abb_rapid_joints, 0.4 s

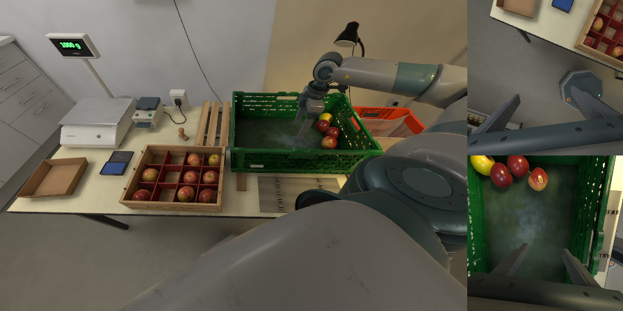R joints 78 90 -84 120 -92 85 -24, 410 -524 188, 0 1 -100, -82 58 1, 87. L joints 90 88 -65 133 108 -108 48, 353 452 349, 0 0 -100, 0 -100 0, 128. Torso joints 705. Base. Head -29 55. Camera 116 -35 680, 51 -28 -82, -48 -88 0
T_ROB_R: MoveAbsJ [78.4,89.9,-83.8,120.3,-92.4,85.3,-24.3], vmax, fine, tool0;
T_ROB_R: g_MoveTo 87.2;
T_ROB_L: MoveAbsJ [90.5,87.8,-65.3,132.9,107.7,-108.1,48.0], vmax, fine, tool0;
T_ROB_L: g_MoveTo 128.0;
Set_torso [705.0];
Set_base [0.0,0.0,0.0];
Set_head [-28.8,54.5];

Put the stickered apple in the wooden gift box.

T_ROB_R: MoveAbsJ [74.1,99.1,-85.2,109.4,-91.2,79.0,-56.0], vmax, fine, tool0;
T_ROB_L: MoveAbsJ [90.5,87.7,-65.4,132.8,107.7,-108.2,48.0], vmax, fine, tool0;
Set_base [0.0,-0.1,0.0];
Set_head [-28.8,54.4];
